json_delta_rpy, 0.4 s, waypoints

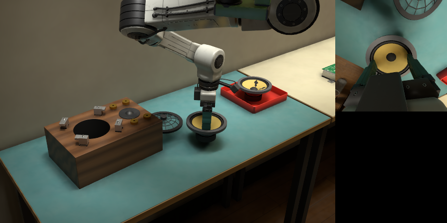R 548 -234 896, 0 0 -100, 19 -98 0, 87. Base. Camera 329 967 1650, 25 -82 -51, -96 -29 0

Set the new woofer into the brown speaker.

{"arm": {"position": {"x": -0.1, "y": -0.1, "z": 44.3}, "grip": 1.00}, "base": {"forward": -0.2, "left": -0.3, "turn_left": 0.0}}
